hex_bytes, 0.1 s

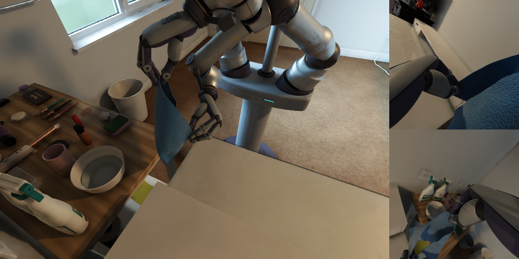R -98 244 400, -25 97 -6, -95 -26 -19, 0, tips 15 44 137, 23 60 137, 6 61 140, -12 53 134. L -30 427 380, -67 33 -67, -71 0 71, 0, tips 16 -41 138, 23 -57 139, 6 -56 139, -12 -53 134. Camera 1358, -3 73 69, 100 5 0

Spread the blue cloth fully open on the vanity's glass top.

800800800800800800FFF800800800800800800800800800800800800800800800800800800FFF80D79E7BA7F38437D980081B7EA800800800
